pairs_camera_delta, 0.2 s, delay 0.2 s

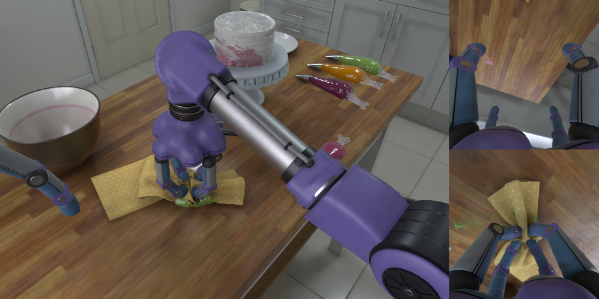R -66 70 705, -3 74 67, -77 41 -48, 14, tips 0 -16 178, 17 0 178, 0 17 178, -19 0 178. L -284 99 385, 0 76 65, 88 -30 36, 195, tips 0 110 179, 110 0 179, 0 -110 179, -110 0 179. Camera 1434, 0 -76 -65

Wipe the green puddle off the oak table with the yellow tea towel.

R: position x=-7 y=+15 z=-14 rotation rx=-0.3 ry=+0.1 rz=-0.2 grip=-13 thumb thumb_x=+0 thumb_y=+17 thumb_z=-10 index index_x=-24 index_y=+0 index_z=-15 middle middle_x=+0 middle_y=-25 middle_z=-16 ring ring_x=+25 ring_y=+0 ring_z=-16 | L: position x=+0 y=+0 z=+0
